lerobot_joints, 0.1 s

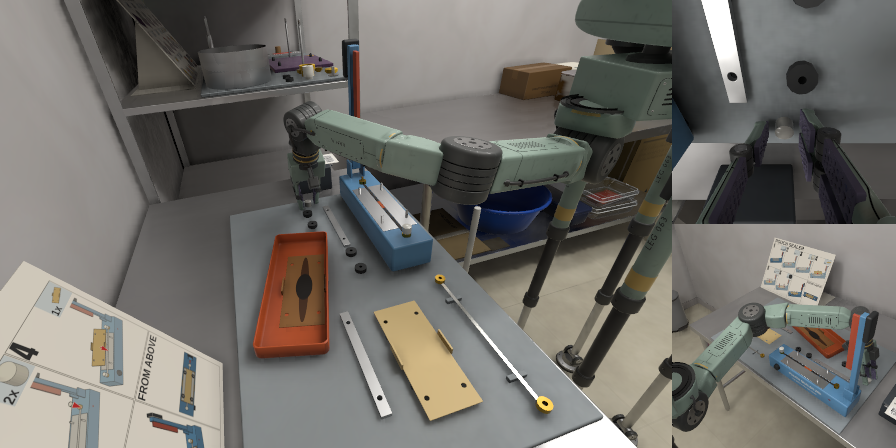R joints -34 99 88 79 73 78 -151, 837 -139 835, 8 -30 -95, 96 27 0, 31. Torso joints 563. Base. Camera 749 674 1281, 2 -84 -55, -100 2 -6
{"j1.pos": -33.7, "j2.pos": 99.1, "j3.pos": 87.8, "j4.pos": 79.1, "j5.pos": 72.8, "j6.pos": 77.9, "j7.pos": -150.7, "grip.pos": 26, "t1.pos": 562.5, "forward.pos": 0.0, "left.pos": 0.0, "turn_left.pos": 0.0}

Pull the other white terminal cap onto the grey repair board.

{"j1.pos": -33.6, "j2.pos": 99.5, "j3.pos": 87.5, "j4.pos": 78.9, "j5.pos": 72.4, "j6.pos": 78.3, "j7.pos": -150.6, "grip.pos": 26, "t1.pos": 562.7, "forward.pos": 0.0, "left.pos": 0.0, "turn_left.pos": 0.0}
